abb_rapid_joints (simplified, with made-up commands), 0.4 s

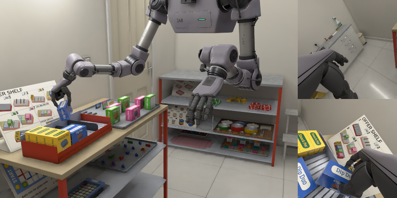R joints 12 18 84 -6 -78 42, 497 -466 194, -16 2 -99, 70 -70 -12, 24, tips 15 19 124, 23 72 126, 5 45 63, -12 43 56, -28 40 51. L joints -13 3 133 2 -82 2, 380 280 268, 0 0 -100, -100 0 0, 96, tips 15 12 123, 26 -105 124, 5 -106 125, -16 -106 122, -40 -102 103. Torso joints 737. Base. Camera 1127 806 558, -67 -70 -25, -72 70 -1
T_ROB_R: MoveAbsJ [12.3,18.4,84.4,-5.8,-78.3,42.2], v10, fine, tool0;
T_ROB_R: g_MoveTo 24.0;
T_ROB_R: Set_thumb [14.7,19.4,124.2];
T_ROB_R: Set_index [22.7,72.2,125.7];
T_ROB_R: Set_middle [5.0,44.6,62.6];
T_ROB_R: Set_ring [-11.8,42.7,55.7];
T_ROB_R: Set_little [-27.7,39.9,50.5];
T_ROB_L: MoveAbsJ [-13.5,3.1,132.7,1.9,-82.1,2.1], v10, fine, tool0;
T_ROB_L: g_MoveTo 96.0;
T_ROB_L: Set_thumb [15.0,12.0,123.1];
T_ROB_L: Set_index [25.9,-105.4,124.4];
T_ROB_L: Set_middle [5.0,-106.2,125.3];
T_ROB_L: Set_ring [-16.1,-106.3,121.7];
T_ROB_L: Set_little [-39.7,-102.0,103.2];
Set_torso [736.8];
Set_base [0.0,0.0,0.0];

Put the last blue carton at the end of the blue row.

T_ROB_R: MoveAbsJ [31.1,10.6,59.1,-19.2,-85.8,65.4], v300, fine, tool0;
T_ROB_R: g_MoveTo 8.8;
T_ROB_R: Set_thumb [16.7,32.4,122.2];
T_ROB_R: Set_index [21.7,58.7,122.7];
T_ROB_R: Set_ring [-11.6,42.0,56.3];
T_ROB_L: MoveAbsJ [-13.6,3.3,132.7,2.1,-82.1,2.2], v10, fine, tool0;
Set_base [0.1,0.0,0.0];
